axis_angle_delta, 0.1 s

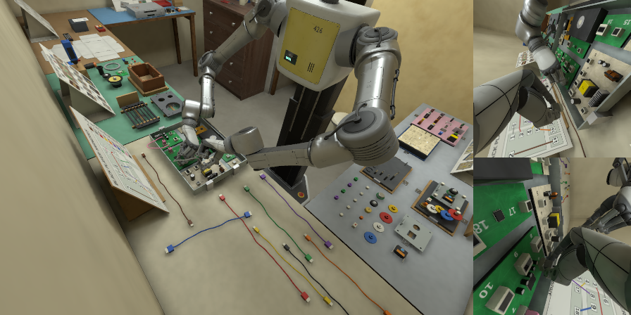R 647 -111 36, 74 5 -67, -4 100 3, 7, tips 16 34 134, 17 66 135, 7 48 68, -11 46 60. L 625 23 117, 64 -5 -77, 1 100 -5, 5, tips 16 -36 134, 17 -65 136, 7 -49 68, -11 -47 60. Base. Camera 896 491 760, -47 -48 -74, -77 63 7

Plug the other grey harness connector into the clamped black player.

right position: 0.0 0.0 -0.1; gripper: 0.7; thumb: 0.0 -0.1 -0.1; index: 0.0 0.0 0.0; middle: 0.0 0.0 0.0; ring: 0.0 -0.1 0.1
left position: 0.0 0.0 0.0; gripper: 0.0; thumb: 0.5 -3.9 -1.9; index: 0.9 4.1 -2.4; middle: 0.0 0.0 0.1; ring: 0.0 0.0 0.0
base: 0.0 0.0 0.0
